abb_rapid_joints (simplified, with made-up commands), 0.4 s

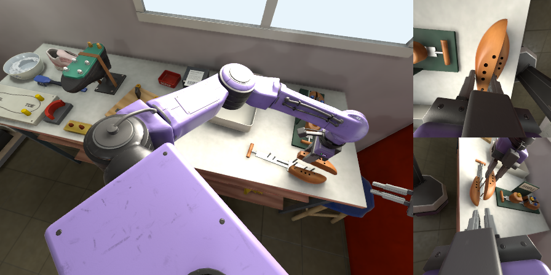R joints 85 41 66 53 135 91 3, 584 -223 135, -14 81 -56, 70 48 53, 14. L joints 83 5 80 64 -64 -92 18, 552 -18 93, 0 0 -100, -93 -37 0, 32. Torso joints 823. Base. Head 48 61. Camera 94 48 700, 32 36 -88, 75 -66 0
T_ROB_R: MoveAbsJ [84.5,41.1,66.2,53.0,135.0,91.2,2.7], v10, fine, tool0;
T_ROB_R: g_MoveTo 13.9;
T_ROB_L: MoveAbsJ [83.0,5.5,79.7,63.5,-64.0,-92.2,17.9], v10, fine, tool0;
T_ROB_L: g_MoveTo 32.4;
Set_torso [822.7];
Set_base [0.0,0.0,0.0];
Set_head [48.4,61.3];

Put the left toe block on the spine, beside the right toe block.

T_ROB_L: MoveAbsJ [81.6,4.9,78.4,62.0,-65.2,-90.0,18.1], v40, fine, tool0;
T_ROB_L: g_MoveTo 0.0;
Set_head [48.3,61.3];
